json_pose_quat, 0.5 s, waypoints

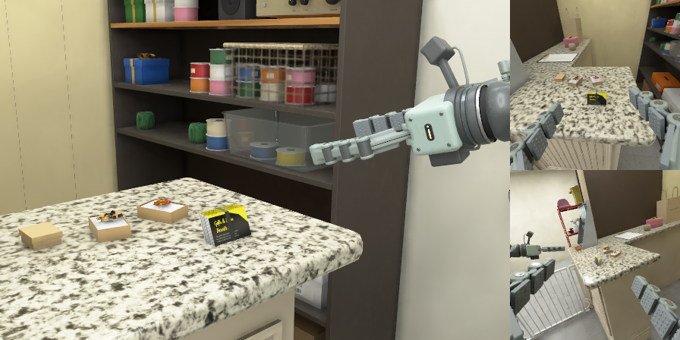R 392 1 1143, 34 94 -7, 84 -34 -42, 116. L 348 464 1090, 95 13 -28, 17 -97 14, 103. Camera -69 1002 1218, 71 -66 -24, -68 -73 1
{"right": {"position": [0.392, 0.001, 1.143], "rotation": [0.503, -0.677, -0.281, -0.459], "gripper": 0.116}, "left": {"position": [0.348, 0.464, 1.090], "rotation": [0.006, 0.792, 0.113, 0.599], "gripper": 0.103}}

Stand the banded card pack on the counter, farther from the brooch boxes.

{"left": {"position": [0.515, 0.488, 0.977], "rotation": [-0.003, 0.904, 0.010, 0.428]}}
